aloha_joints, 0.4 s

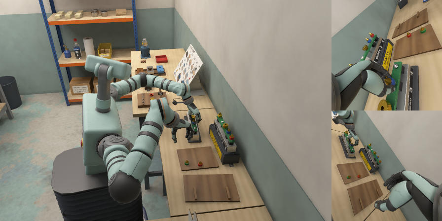R joints 94 114 -38 136 141 -95 74, 348 -272 335, 0 0 -100, 98 17 0, 42, tips 13 12 105, 18 66 105, 3 67 105. L joints 77 59 -60 97 105 -64 13, 566 127 97, 0 0 -100, -56 83 0, 15, tips 12 -26 104, 18 -55 105, 4 -53 104. Torso joints 195. Base. Camera 76 -1029 1002, 22 80 -55, 96 -27 -1
[1.344, 1.037, -1.050, 1.685, 1.830, -1.125, 0.231, 0.19, 0.012, -0.026, 0.104, 0.018, -0.055, 0.105, 0.004, -0.053, 0.104, 1.649, 1.994, -0.661, 2.369, 2.452, -1.665, 1.292, 0.52, 0.013, 0.012, 0.105, 0.018, 0.066, 0.105, 0.003, 0.067, 0.105, 0.195, 0.000, 0.000, 0.000]

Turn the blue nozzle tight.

[1.390, 0.815, -0.960, 1.225, 2.477, -1.701, -0.679, 0.00, 0.014, -0.036, 0.100, 0.018, -0.045, 0.103, 0.004, -0.051, 0.103, 1.649, 1.995, -0.661, 2.370, 2.453, -1.665, 1.292, 0.53, 0.013, 0.011, 0.105, 0.018, 0.066, 0.106, 0.003, 0.067, 0.105, 0.195, 0.000, 0.000, 0.000]
